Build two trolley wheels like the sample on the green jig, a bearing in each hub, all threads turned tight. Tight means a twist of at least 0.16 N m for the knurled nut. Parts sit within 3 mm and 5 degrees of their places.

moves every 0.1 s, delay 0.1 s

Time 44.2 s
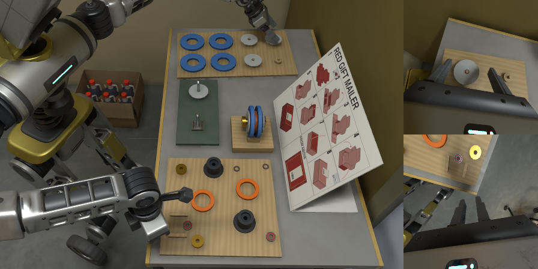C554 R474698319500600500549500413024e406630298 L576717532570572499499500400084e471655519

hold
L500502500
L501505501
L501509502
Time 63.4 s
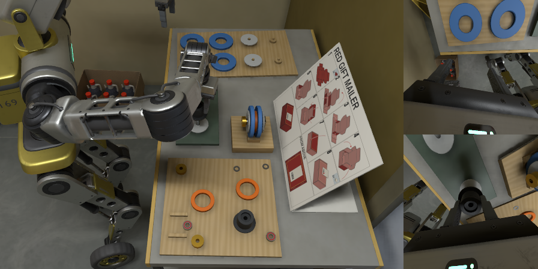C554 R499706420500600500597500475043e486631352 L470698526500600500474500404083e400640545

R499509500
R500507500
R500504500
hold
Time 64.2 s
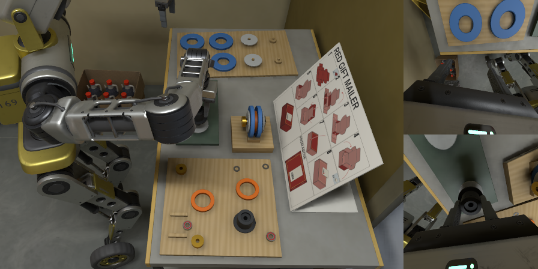C554 R499711420500600500598500481043e487634353 L470698527500600500474500404083e400640545

R500516500
R500516500
R500512500
R500508500
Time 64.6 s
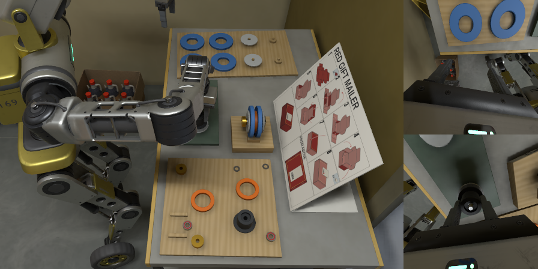C554 R499717420500600500598500481043e488637353 L470698527500600500474500404083e400640545

R500506500
hold
hold
R500501500500500500517
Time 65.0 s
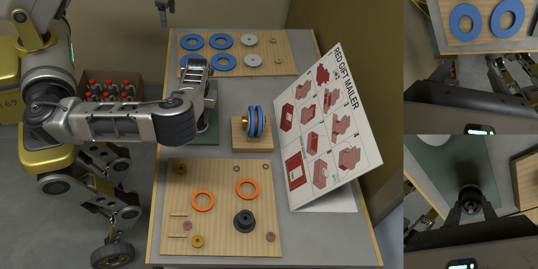C554 R499719420500600500598500481043e488638354 L470698526500600500474500404083e400640545

hold
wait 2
R500499500
R500494500
R500486500
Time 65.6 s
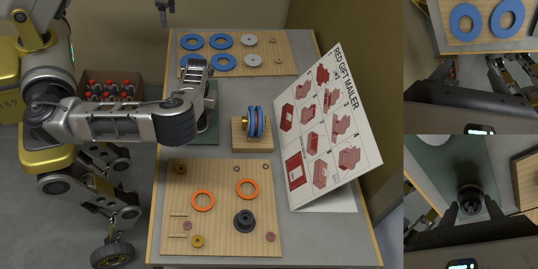C554 R499719420500600500598500481060e488638354 L470698527500600500474500404083e400640545

R500476499
R502470495
R508474480e491487479
R514482463e488493467
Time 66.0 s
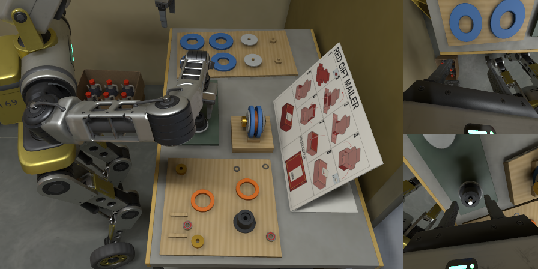C554 R499710419500600500598500480060e487634351 L470698527500600500474500404083e400640545

R518492454e486500460
R520499451e485506461
R520502450e484508464
R520503450e483509466
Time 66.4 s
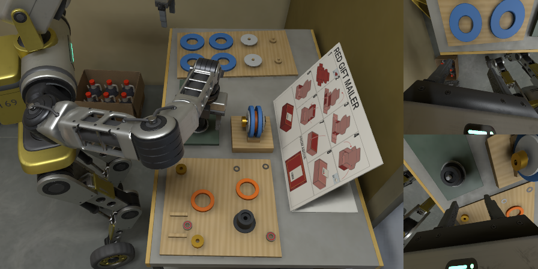C554 R506706401500600500598500481060e481633336 L470698526500600500474500404083e400640545

R520502450500499500500e483508470
R520503450
R520502450 L500501500
R519503450
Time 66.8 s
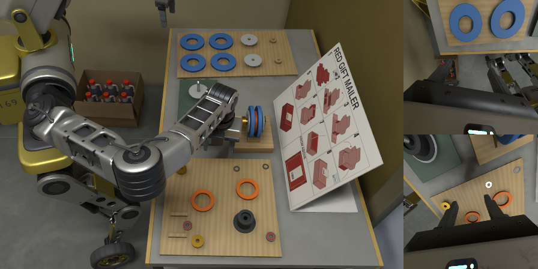C554 R515707380500600500598500481060e474637322 L470698526501600500474500404083e400640545

R519502451
R520502451
R520503451
R519505452e493503493
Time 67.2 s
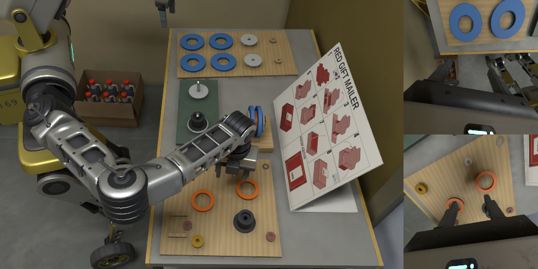C554 R524707359500600500598500481060e468642314 L470698526500600500474500404083e400640545

R517509457
R514512465499499500500
R509515478
R505513490
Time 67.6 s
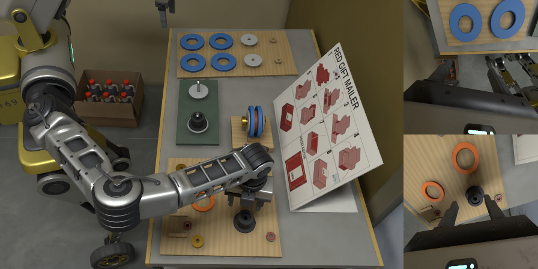C554 R531711340499600500598501482060e466644312 L470698526500600500474500404083e400640545

R501508497
R500503500500500499500
hold
hold
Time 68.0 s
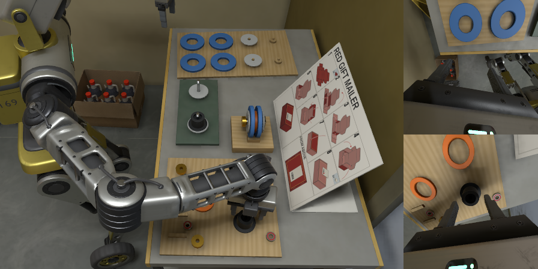C554 R532715338500600500598500482060e466645312 L470698527500600500474500404083e400640545

R500502500
R499505499
R499511499
R500515500
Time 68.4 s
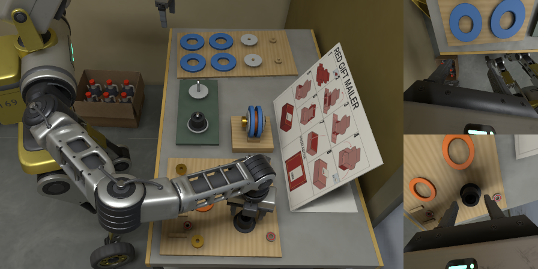C554 R532716337500600500598500482060e466645312 L470698527500600500474500404083e400640545

R500515500
R500514500
R500510500
R500507500
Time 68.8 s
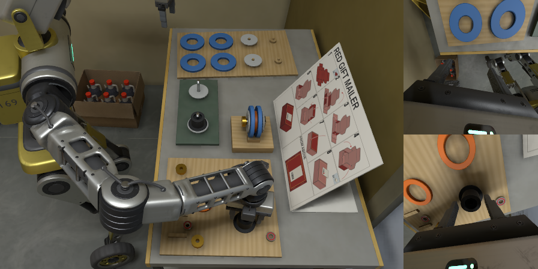C554 R532722337500600500598500482060e467647313 L470698526500600500474500404083e400640545

hold
hold
R500500500500500500477
hold
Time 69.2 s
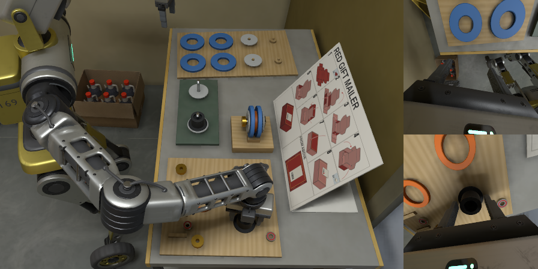C554 R532724337500600500598500482060e467648313 L470698526500600500474500404083e400640545

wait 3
R500500500500500500492
hold
hold
R500493500
R499485502
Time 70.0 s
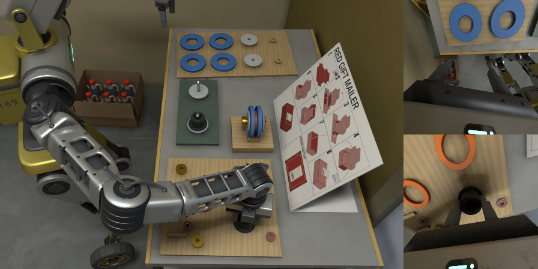C554 R532724337500600500598500482043e467648313 L470698526500600500474500404083e400640545

R497474510
R494467520
R491468533
R487474544
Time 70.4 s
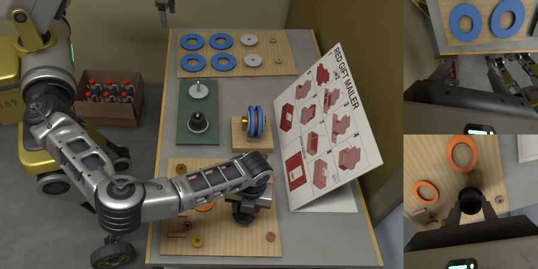C554 R530714342500600500598500482043e466645312 L470698526500600500474500404083e400640545

R485482550
R484487552
R484491553e515489518
R484493554e516488521
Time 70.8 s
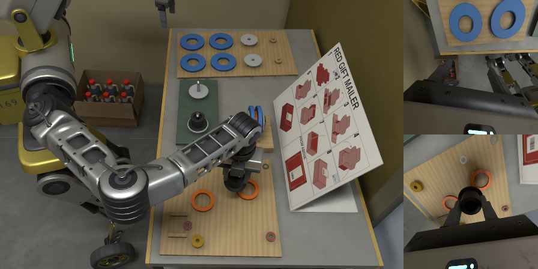C554 R524706362500600499598499482043e469641316 L470698526500600500474500404083e400640545

R484496554e517489524
R484497554e518490528
R484498553
R484498553
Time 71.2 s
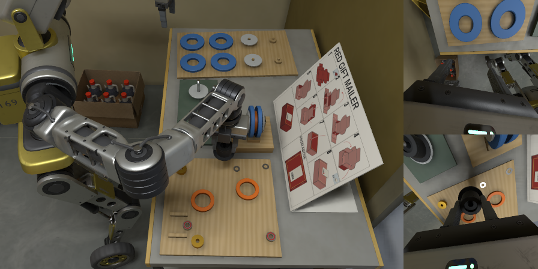C554 R517703385500600499598500482043e477636327 L470698526500600500474500404083e400640545

R484498553
R484497554
R484497554e513492542
R484498553e511493544
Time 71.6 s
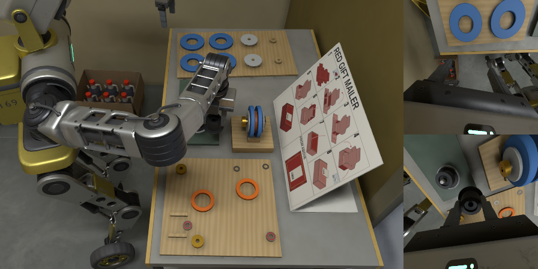C554 R510702408500600499598500482043e484634342 L470698526500600500474500404083e400640545

R484498553e508494545
R484498552
R486498546
R488498539
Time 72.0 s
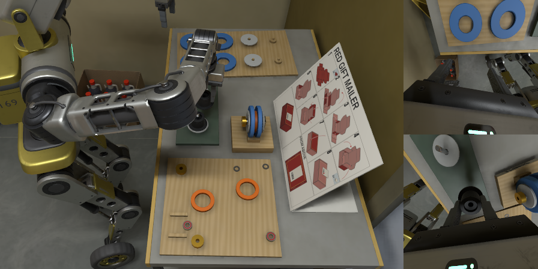C554 R503702431500600499598500482043e488631362 L470698526500600500474500404083e400640545

R491498531
R493499525
R495499518
R496499512
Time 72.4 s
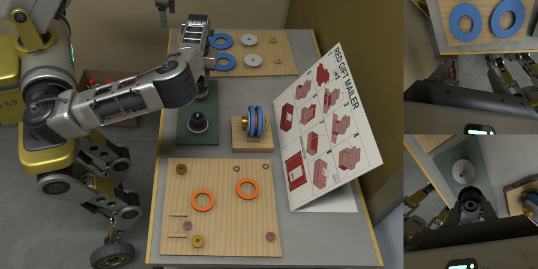C554 R499701445500600499598500482043e487632375 L470698526500600500474500404083e400640545

R498499507
R499500504
R500500502
hold
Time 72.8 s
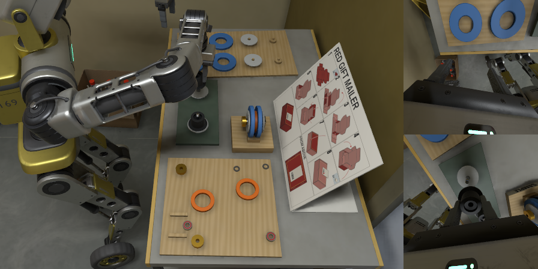C554 R497701449500600500598500482043e487632379 L470698526500600500474500404083e400640545

hold
R500500503
R501501506
R502502513
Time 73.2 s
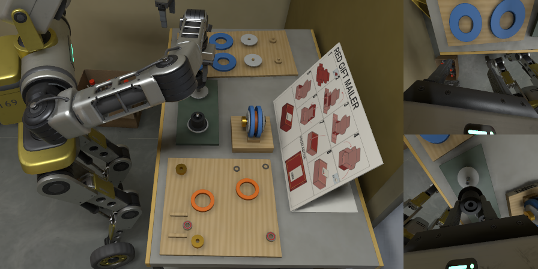C554 R497701450500600500598500482043e487632379 L470698526500600500474500404083e400640545

R503502517
R503504517
R502507513
R501508507
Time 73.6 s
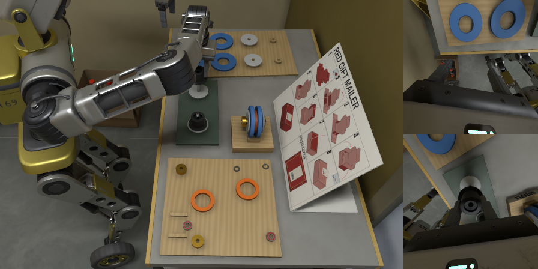C554 R499702456500600500598500482043e486634386 L470698527500600500474500404083e400640545

R501507502500499500500
R501506500500493500500
R500507500500487500500
R500508500500489500500
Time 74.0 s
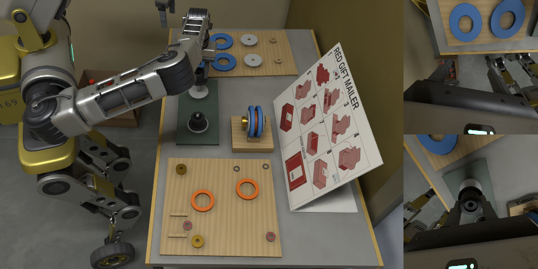C554 R499706457500600500599500489043e486636388 L470698526500600500474500404083e400640545

R500510500500494500500
R500509500
R500507500
R500505500
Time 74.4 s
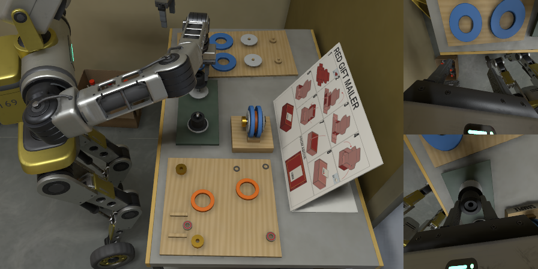C554 R499709458500600500600500498043e487639388 L470698526500600500474500404083e400640545

hold
hold
R502504500
R503503500
R502503501500500500500
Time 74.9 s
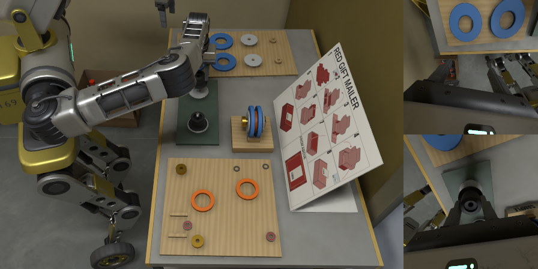C554 R499709458500600500600500497043e487639388 L470698526501600500474500404083e400640545

R499500502
R497499502
R496499501
R497499499
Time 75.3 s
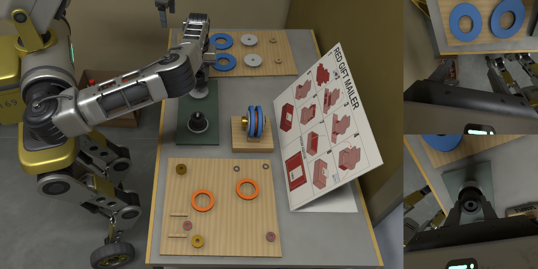C554 R499710458500600500600500498043e487639389 L470698526500600500474500404083e400640545

R498499497
R500500496
R502500497
R503500498
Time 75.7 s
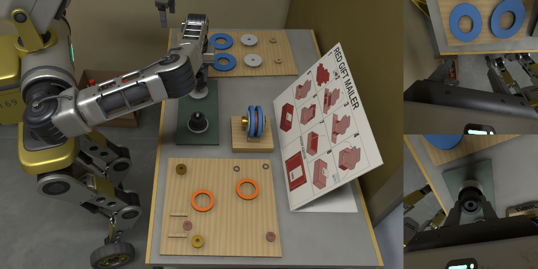C554 R498710457500600500600500498043e487639388 L470698526500600500474500404083e400640545

R503500499
R503500501
R502500503
R499501502
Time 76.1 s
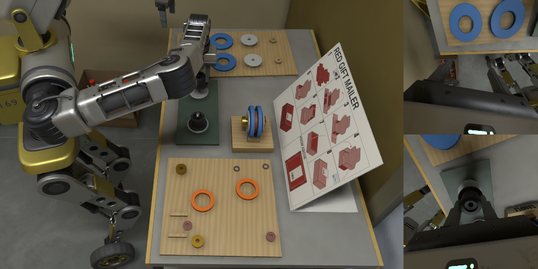C554 R500710457500600500600500498043e487639388 L470698526500600500474500404083e400640545

R498502501
R498501500
hold
hold
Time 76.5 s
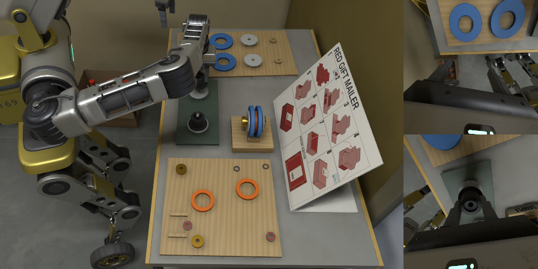C554 R499710457500600500600500498043e487639388 L470698526500600500474500404083e400640545

hold
R500503500
R500507500
R500512500
R500516500
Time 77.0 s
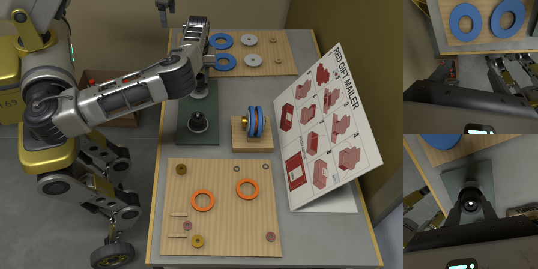C554 R499712457500600500600500498043e487640388 L470698526500600500474500404083e400640545

R500516500
R500513500
R500509500
R500506500
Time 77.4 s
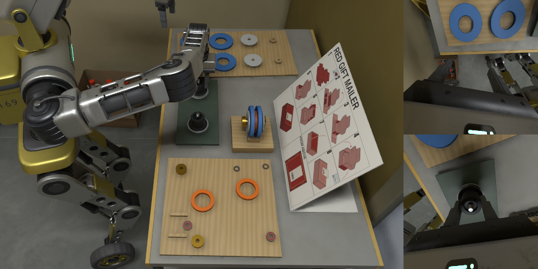C554 R499718457500600500600500498043e487643389 L470698526500600500474500404083e400640545

R500502500
hold
hold
R500501500500500500514
hold
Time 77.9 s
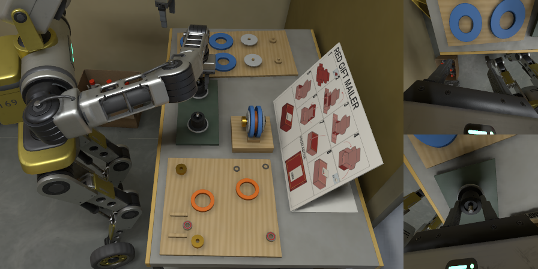C554 R499719457500600500600500498045e487644389 L470698526500600500474500404083e400640545

hold
hold
R500496500
R500490500e499492500
R500481499e499488497
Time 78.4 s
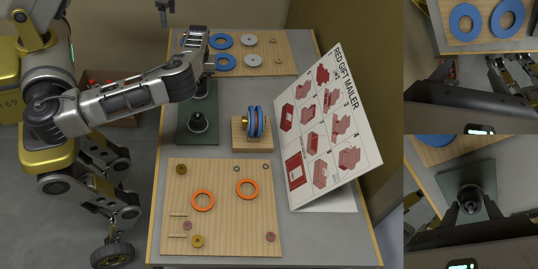C554 R499719457500600500600500498057e487644389 L470698526500600500474500404083e400640545

R499473497e499484494
R499471485500500500479e501481482
R498479466e504483465
R498489452500501501500e504486452
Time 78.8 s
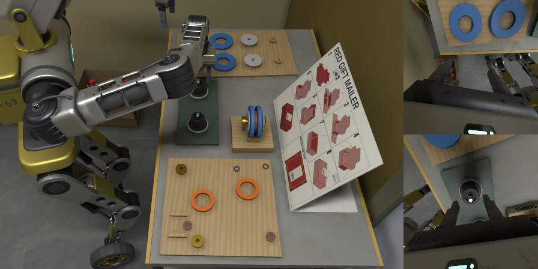C554 R499709455500600500600500498043e487637386 L470698527501600500474500404083e400640545

R498496447
R497501446500501500500
R497503445
R497503445
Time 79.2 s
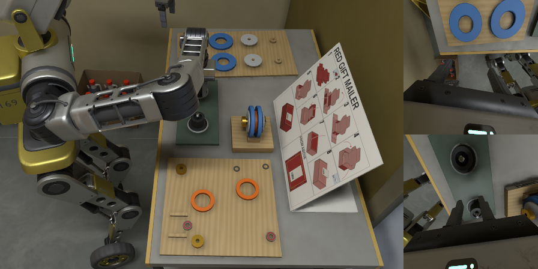C554 R498706433500600500600500496036e488633364 L470698527500600500474500404083e400640545

R497503445499501501500
R497503445
R497503445499501500500e480503449
R497503446500501500500e476504451
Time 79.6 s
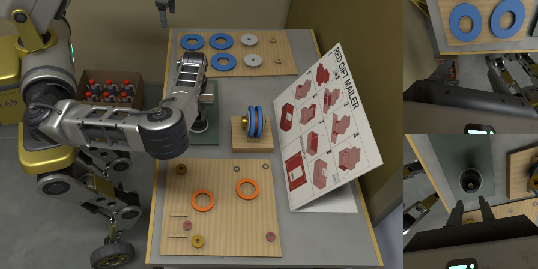C554 R497707410500600500600500495036e483634341 L470698527500600500474500404083e400640545

R497503446
R497503446499501500500
R497503445499501500500
R497503446
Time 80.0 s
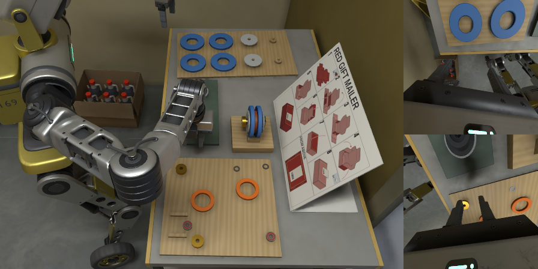C554 R495708386500600500600500494036e472638320 L470698526500600500474500404083e400640545

R497503446
R497503446499501500500
R497503445
R498505446500501500500
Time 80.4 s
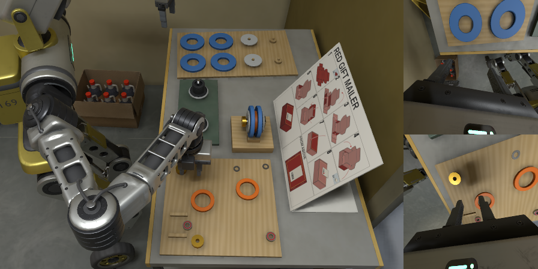C554 R494710363500600500600500493036e454647303 L470698526500600500474500404083e400640545

R498508449500501500500
R498515456499501500500
R498523465499501500500
R499525476
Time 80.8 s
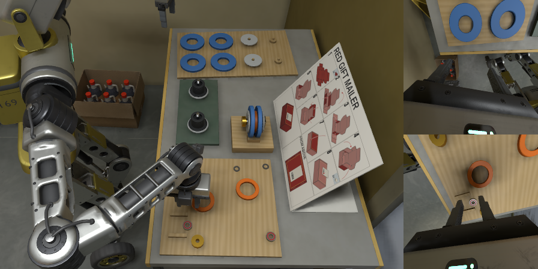C554 R493713341500600501600500492036e437657296 L470698526500600500474500404083e400640545

R500520488
R500513496
hold
R500501501500501500500
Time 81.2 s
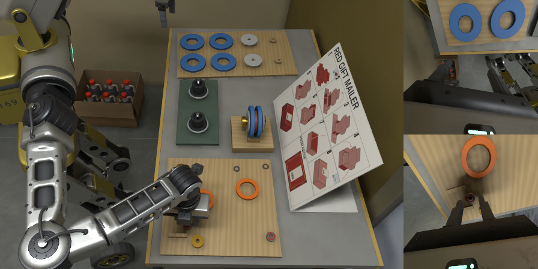C554 R493722335500600500600500491036e433658295 L470698527500600500474500404083e400640545

hold
hold
R500502500
R499505500
